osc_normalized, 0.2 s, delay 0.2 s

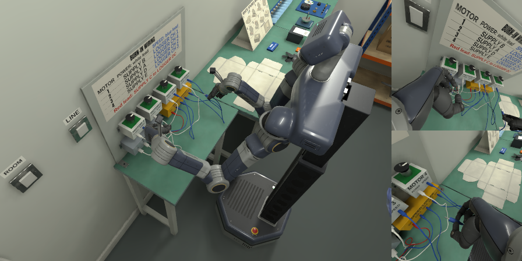R 467 -53 229, 44 37 -82, 19 -93 -31, 0, tips 18 35 106, 19 55 108, 7 45 62, -10 43 56, -22 42 51. L 497 308 373, 9 -87 -49, -94 -24 26, 11, tips 17 -29 106, 17 -65 108, 7 -44 74, -10 -40 66, -22 -39 60. Base. Camera 70 795 1216, 28 -51 -81, -86 -51 2

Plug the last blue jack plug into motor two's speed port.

[0.001, 0.017, 0.001, -0.006, 0.001, 0.000, 0.99, 0.000, 0.000, 0.000, 0.000, 0.000, 0.000, 0.000, 0.000, 0.000, 0.000, 0.000, 0.000, 0.000, 0.000, 0.000, 0.001, 0.020, -0.006, -0.006, 0.000, 0.000, 0.78, 0.000, 0.000, 0.000, 0.000, 0.000, 0.000, 0.000, 0.000, 0.000, 0.000, 0.000, 0.000, 0.000, 0.000, 0.000, 0.044, 0.293, 0.003]
